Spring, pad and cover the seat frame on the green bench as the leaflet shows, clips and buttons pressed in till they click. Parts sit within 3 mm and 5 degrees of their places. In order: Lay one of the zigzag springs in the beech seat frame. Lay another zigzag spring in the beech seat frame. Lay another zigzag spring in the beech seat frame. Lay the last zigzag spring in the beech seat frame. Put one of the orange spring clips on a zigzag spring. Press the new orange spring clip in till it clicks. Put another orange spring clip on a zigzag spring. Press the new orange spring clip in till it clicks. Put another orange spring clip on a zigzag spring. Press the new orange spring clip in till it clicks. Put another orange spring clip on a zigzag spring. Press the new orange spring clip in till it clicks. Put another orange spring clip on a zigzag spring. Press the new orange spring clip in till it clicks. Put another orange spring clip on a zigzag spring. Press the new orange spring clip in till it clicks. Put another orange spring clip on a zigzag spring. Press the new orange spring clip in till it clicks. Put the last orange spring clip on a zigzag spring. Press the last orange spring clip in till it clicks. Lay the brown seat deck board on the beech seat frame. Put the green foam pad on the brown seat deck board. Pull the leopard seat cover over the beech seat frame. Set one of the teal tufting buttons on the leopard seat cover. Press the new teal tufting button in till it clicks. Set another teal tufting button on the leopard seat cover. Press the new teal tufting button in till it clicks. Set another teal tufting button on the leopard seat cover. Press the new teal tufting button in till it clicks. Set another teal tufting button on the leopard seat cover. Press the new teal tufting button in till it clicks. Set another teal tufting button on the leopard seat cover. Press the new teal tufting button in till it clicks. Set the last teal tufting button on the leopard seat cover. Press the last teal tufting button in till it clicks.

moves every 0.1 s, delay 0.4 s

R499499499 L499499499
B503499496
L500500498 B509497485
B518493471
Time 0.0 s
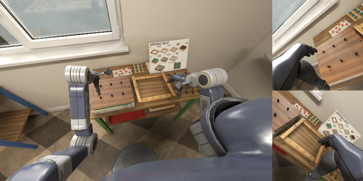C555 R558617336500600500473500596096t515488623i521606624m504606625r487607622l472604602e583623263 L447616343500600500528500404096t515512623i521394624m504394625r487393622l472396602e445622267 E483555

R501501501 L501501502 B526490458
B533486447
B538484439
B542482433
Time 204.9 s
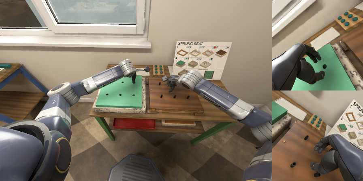C549 R559623361494600508513493599033t515523624i524571625m507571625r490540566l479539559e614580273 L500623381507599507499508400032t515477624i524430625m506430625r490460566l479461560e424586318 E511550

R467499510499501502500e474499522 L449499497498498499500
R467499510499501502500e474498520 L449499497498499499500
R467499510499501503500e472498519 L448499497498499498500
R467499510499502503500e471497518 L448499497498498498500
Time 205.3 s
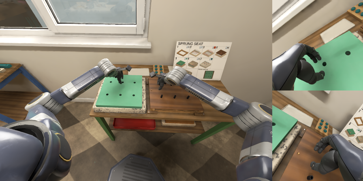C549 R542623367490599506515496599033t515523624i524571625m507571625r490540566l479539559e605579285 L473623381510599505502504400032t515477624i524430625m506430625r490460566l479461560e408589307 E511550

R469500509499501502500 L452499497499498498500
R478499506499501502500 L467499497499499499500
R489499503 L483499498
L495498499
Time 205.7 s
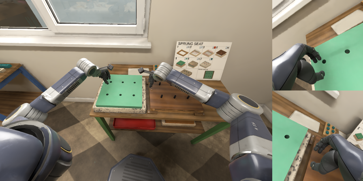C549 R527623372487599504517499599033t515523624i524571625m507571625r490540566l479539559e593578294 L450623380513599502505501400032t515477624i524430625m506430625r490460566l479461560e397590294 E511550

R501499499 L500498499
Le499496502
hold
hold
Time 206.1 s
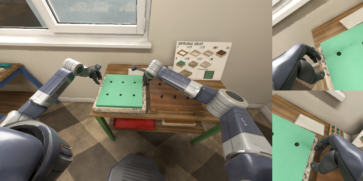C549 R519623375485599502518500598033t515523624i524571625m507571625r490540566l479539559e585578299 L438623379515599501506500400032t515477624i524430625m506430625r490460566l479461560e393590286 E511550

hold
hold
R502500499
R503500499 L503500498
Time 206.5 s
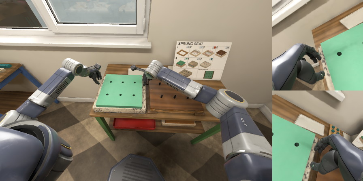C549 R519623375485599503518500598033t515523624i524571625m507571625r490540566l479539559e585578299 L438622379514599501506500400032t515477624i524430625m506430625r490460566l479461560e392589286 E511550

hold
L502499499
hold
hold
hold
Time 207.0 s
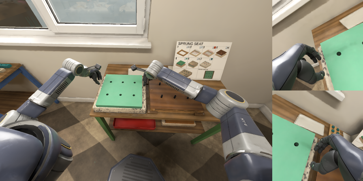C549 R519623375485599503518500598033t515523624i524571625m507571625r490540566l479539559e585578298 L438623379514599501506500400032t515477624i524430625m506430625r490460566l479461560e392589286 E511550

Lt499505502i499494502m500505497
Lt499516502i497482502m499517485
Lt500527500i496472500m499523469
Lt500528498i494473497m500519460
Lt501520497i494483496m501509468
Lm501502486
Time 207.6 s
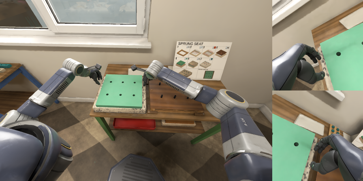C549 R519623375485599503518500598033t515523624i524571625m507571625r490540566l479539559e585578298 L438623379514599501506500400036t515480625i523425626m506433623r490460566l479461560e392589286 E511550

Lm501501494
Lm500500496
hold
Li500497499
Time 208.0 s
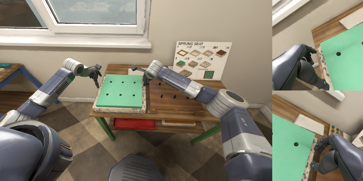C549 R519623375485599503518500598033t515523624i524571625m507571625r490540566l479539559e585578298 L438623379514599501506500400069t515510624i516396624m506456579r490460566l479461560e392589286 E511550

Rt500495501i499507502m499494497
Rt500484502i497519502m498480483
Rt500472500i494528499m499476467
Rt500472497i493526496m501482459
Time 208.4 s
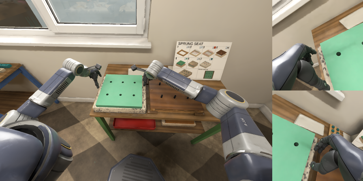C549 R519623375485599503518500598033t515523624i524571625m507571625r490540566l479539559e585578298 L438623379514599501506500400070t515512623i515397625m506456574r490460566l479461560e392589286 E511550

Rt500481497m501492472
Ri497507498m501499486
Rm500500493
Rm500500496
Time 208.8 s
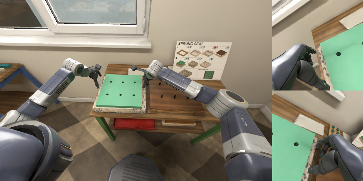C549 R519623375485599503518500598054t515502626i519595627m505547598r490540566l479539559e585578298 L438623379514599501506500400072t515512623i515395624m506456574r490460566l479461560e392589286 E511550

hold
R501500498t500511501i500493502 L501500499t500488501i500507501
R501502498t500516501i500488502 L501502499t500484501i500512501
R501504499t500514500i500488501 L501503499t500485501i500512501
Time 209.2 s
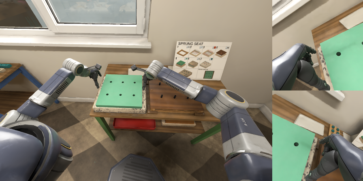C549 R519623375485599503518500598072t515488623i515606624m506544575r490540566l479539559e585578298 L438623379514599501506500400072t515512623i515395624m506456574r490460566l479461560e392589286 E511550

R501505499t500512500i500488500 L500504498t500488500i500508499
R500505499t500507500i500489500 L500505498t500493500i500509499
R500505499t500507500i500488500 L501506499t500494500i500511500
R501505499t500506500i500496500 L501505499t500495500i500505500
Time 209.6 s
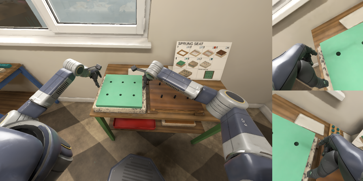C549 R519624375485599503518500598054t515501624i515596626m506543574r490540566l479539559e585578298 L438623379514599501506500400053t516499624i515406626m506456574r490460566l479461560e392590286 E511550

R501504499i500496500 L501504499i500505500
R501502499t500504500i500496500m500500499 Lt500498500
Rt500501500i500498500m501500500 Lt500494500i500508500m500500498r500500498l500499498
Rt500503500i500496500m500500499 Lt499500500i500501500m500501500r499500500l500500499
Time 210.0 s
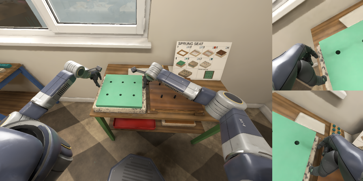C549 R519626375485599503518500598037t515511624i515582626m506543574r490540566l479539559e585579298 L438626379515599500506500400038t516489624i515418625m506456574r490460566l479461560e393591286 E511550

Rt500499500i500501500m500500501 Lt499500500m500500501r500500501l500500501
Rt500499500 Li500497500r500500501l500500501
R500503499 L500503499
R500509499 L500509499500499500500
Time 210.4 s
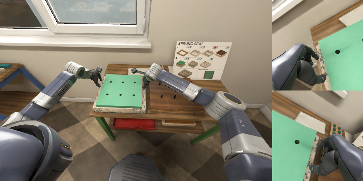C549 R519627375485599503518500598031t515515624i515579626m506543574r490540566l479539559e585580298 L438627379515599500506500400032t515486624i515422625m506456574r490460566l479461559e393592285 E511550

R500512499m500500499 L500513499
R501511499 L501512499
R501508498e499501500 L501508499
hold
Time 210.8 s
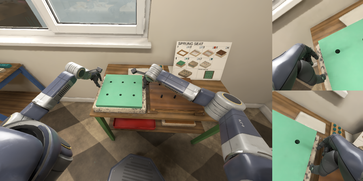C549 R519629375485599503518500598032t515514624i515579626m506543575r490540566l479539559e585581298 L438628379514599501506500400032t515486624i515421625m506456575r490460566l479461560e393592285 E511550

R501500499
hold
hold
R498499499 L503499499
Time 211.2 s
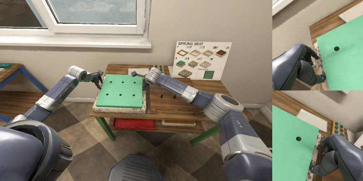C550 R519633375485599502518500598032t515514624i515579626m506543574r490540566l479539559e584583297 L438633379515599501507500400032t515486624i515421625m506456575r490460566l479461560e394595284 E511550

R496499499 L505499499
R495499499 L506499499
R496498499 L505498499t501500500
R497494499 L505494498
R499487499t503500501 L504487498e497492505
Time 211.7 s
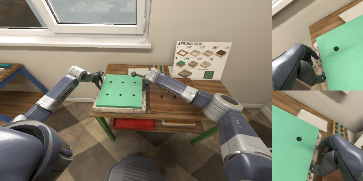C549 R518633375485599503518500598032t515514624i515579626m506543574r490540566l479539559e584583297 L439633379515599501507500400032t515486624i515421625m506456575r490460566l479461560e395595284 E511550

R502476498t505500501 L506476499t504501500e496487508
R507469498 L512468499t505501500e498485513
R523477499500500500500t506499500 L528476499e504489518
R540490498 L545489498t506501500e512495524
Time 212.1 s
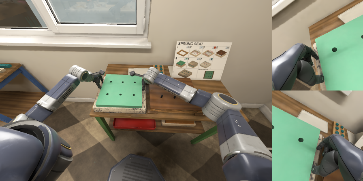C550 R517632375485599503518500598032t512515624i515579626m506543574r490540566l479539559e583582298 L440632379514599500507499400032t512485624i515421625m506456575r490460566l479461560e395595285 E511550

R548497498t507499500 L553496499e518499528
R550499498 L555499499t507500500e521499529
R549499498 L555499498t507500501e524498530
R549499498t507500500 L555499497e527498530
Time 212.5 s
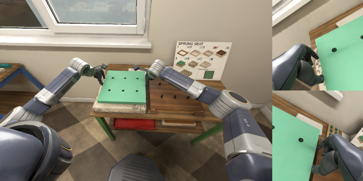C549 R525622375486599503518500598032t512515625i515579626m506543574r490540566l479539559e587578298 L448622379514599501507500400032t512486624i515421625m506456575r490460566l479461560e395589290 E511550

R549499497 L555499498t507500501e531498530
R549499498 L555499498e534497529
R549499498t507499500 L555499498t507501500e536496527
R549499498 L555499498t507501500e539495526
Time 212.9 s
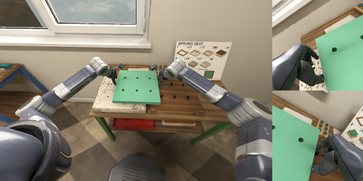C550 R547622374486599503518500598032t513514624i515579626m506543574r490540566l479539559e600579288 L471622379514599500506500400032t513486624i515421625m506456575r490460566l479461560e403588302 E511550

R548500498t507499500 L555498498t507501500e541495523
R548500498 L554498498e543494521
R548499498 L554499498e545493518
R548499498t507499500 L554499498501500499500t507501500e546492515
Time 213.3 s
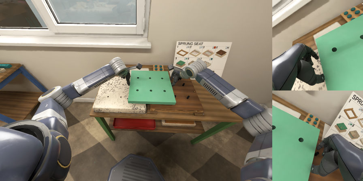C550 R569622373486599503518500598032t514515624i515579626m506543574r490540566l479539559e610579279 L494622378514599500506499400032t514485625i515421625m506456575r490460566l479461560e417587314 E511550

R544501498 L550500498
R537503498 L543502498t507501500
R526507499 L532506499
R515511499 L522510499500500499500
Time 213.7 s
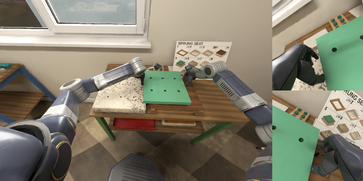C550 R591622373485599502518500598032t515514624i515579626m506543574r490540566l479539559e616580271 L517622377514599500506499400032t515486625i515421625m506456575r490460566l479461560e435584323 E511550

R505511499t507500501e499502501 L512511498
R499509500 L505509498
R496505499 L502505499
hold
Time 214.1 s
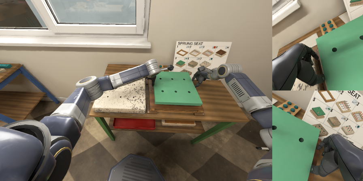C549 R606625372485599502518500598033t515514624i515579626m506543574r490540566l479539559e617581267 L533624377514599501506500400032t515486624i515421625m506456575r490460566l479461560e451583325 E511550

Rt506500500
hold
R496500500 Lt505500500
R495500500 L500500498
